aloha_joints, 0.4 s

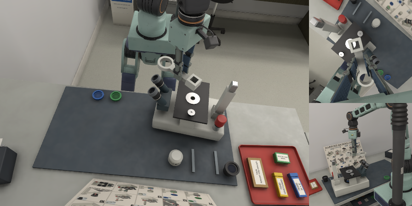R joints 24 5 43 105 -1 70 -33, 416 128 304, 0 5 -100, 80 -61 -2, 23. Torso joints 357. Base. Camera 862 56 767, -56 -1 -83, -9 99 5
[0.415, 0.096, 0.755, 1.839, -0.026, 1.213, -0.574, 0.17, 0.357, 0.000, 0.000, 0.000]

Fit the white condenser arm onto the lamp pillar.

[0.239, 0.215, 0.865, 1.666, -0.113, 1.284, -0.731, 0.10, 0.357, 0.000, 0.000, 0.000]
